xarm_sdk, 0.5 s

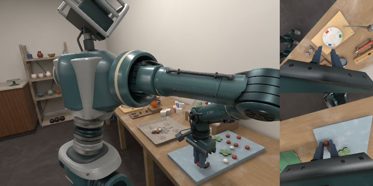R 227 -347 60, 0 1 -100, 41 91 1, 19. L 591 460 222, 1 -1 -100, 99 17 1, 30. Base. Camera -326 -569 528, 70 66 -27, 66 -75 -8
right.set_servo_cartesian([227.4, -347.0, 60.3, 179.5, -0.1, 156.1])
right.set_gripper_position(146)
left.set_servo_cartesian([590.5, 459.9, 222.2, 179.7, 0.4, 99.9])
left.set_gripper_position(231)
base.move(0.0, 0.0, 0.0)

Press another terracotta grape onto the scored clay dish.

right.set_servo_cartesian([279.2, -258.3, 86.9, 179.5, 0.0, 172.4])
right.set_gripper_position(124)
left.set_servo_cartesian([590.6, 459.9, 222.1, 179.7, 0.4, 99.9])
base.move(0.1, 0.1, 0.0)
